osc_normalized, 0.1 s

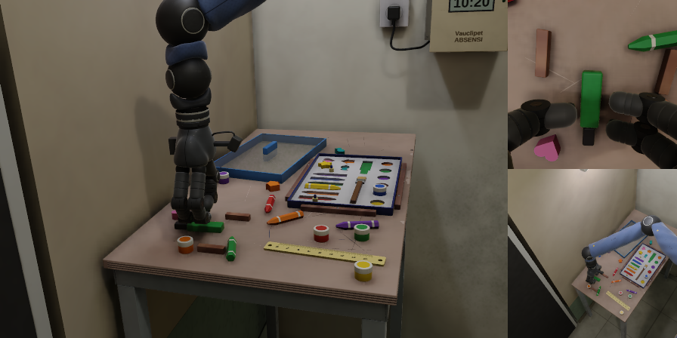R 848 -228 33, -1 0 -100, -7 100 0, 29, tips 0 -26 159, 15 25 161, -15 25 161. Base. Camera 464 622 437, 29 -90 -32, -96 -29 -5

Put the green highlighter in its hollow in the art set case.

[-0.001, 0.001, -0.017, 0.000, 0.000, 0.000, 0.62, 0.000, 0.000, 0.000, 0.000, 0.000, 0.000, 0.000, 0.000, 0.000, 0.000, 0.000, 0.000]
